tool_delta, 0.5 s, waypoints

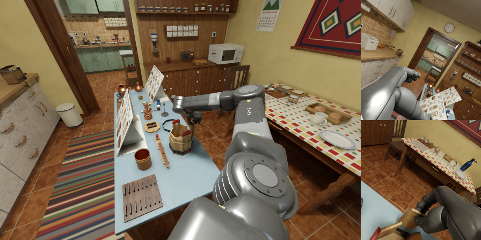R 77 519 654, -3 99 15, 86 -5 50, 3, tips 15 37 124, 23 55 126, 6 55 125, -10 43 56, -22 42 51. L -420 163 194, 37 28 89, 86 26 -44, 96, tips 15 12 123, 21 -106 124, 4 -106 125, -13 -107 122, -28 -104 102. Base. Head -55 37. Camera 690, 0 60 80, 100 0 0

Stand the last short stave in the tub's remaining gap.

R500479508498499505497t501513496i499493497m500495497r500500500l500500500 L500500500500500500500 B500500500 E500500
